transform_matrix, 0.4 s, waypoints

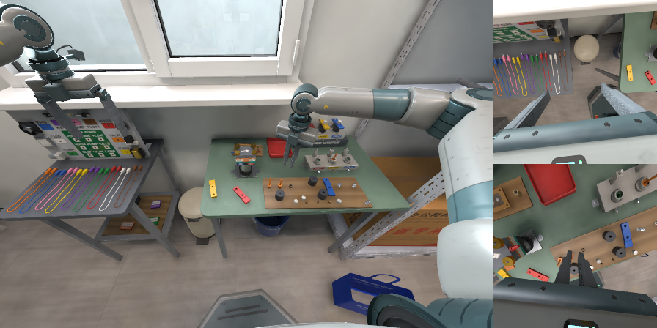R 582 -235 129, 0 0 -100, -59 -81 0, 16. L 626 395 292, 0 0 -100, 0 -100 0, 128. Base. Camera 137 -9 591, 70 -9 -71, -12 -99 0
right matrix: 0.808 -0.589 0.002 0.582 -0.589 -0.808 -0.005 -0.235 0.005 0.003 -1.000 0.129; gripper: 0.016
left matrix: 1.000 0.000 -0.002 0.626 0.000 -1.000 0.001 0.395 -0.002 -0.001 -1.000 0.292; gripper: 0.128
base: 0.000 0.000 0.000

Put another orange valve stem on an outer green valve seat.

right matrix: 0.809 -0.588 0.000 0.560 -0.588 -0.809 0.002 -0.162 -0.001 -0.001 -1.000 0.096
left matrix: 1.000 0.000 -0.001 0.626 0.000 -1.000 0.000 0.395 -0.001 0.000 -1.000 0.292
